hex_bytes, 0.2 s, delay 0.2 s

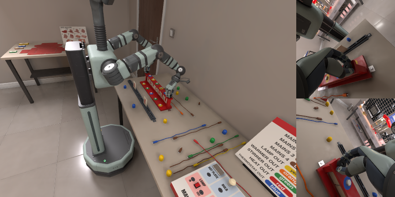R 205 586 838, 1 100 0, -74 1 -67, 19, tips 14 20 105, 21 52 106, 6 52 106, -8 36 47. L 28 589 1241, 2 100 -1, 72 0 69, 18, tips 11 -22 104, 19 -50 105, 4 -54 105, -9 -36 47. Base. Camera 714, 4 60 80, 100 -7 0

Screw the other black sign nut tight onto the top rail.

8087F67F98027EEA37F2F8008008008008008008008008008008008007EA80D7F18007FEA31F76800800800800800800800800800800800800800800800
